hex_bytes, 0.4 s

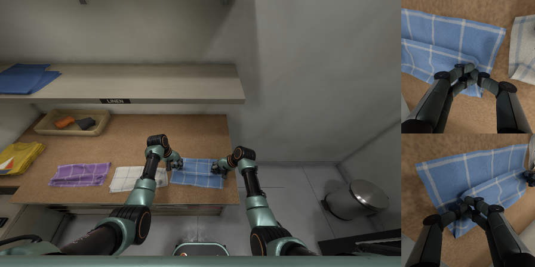R 77 757 371, -46 88 13, -84 -48 25, 0, tips 0 -10 144, 12 1 147, -12 -6 142. L -120 756 395, 28 96 1, -96 28 -3, 0, tips 0 13 142, 12 3 146, -12 11 140. Base. Head 0 50. Camera 1594, 0 77 64, 100 0 0

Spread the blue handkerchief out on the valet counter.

8C27BE8507BA80080AFFF8008008008008008008008008008C38458527E58027FFFFF800800800800800800800800800800800800800800
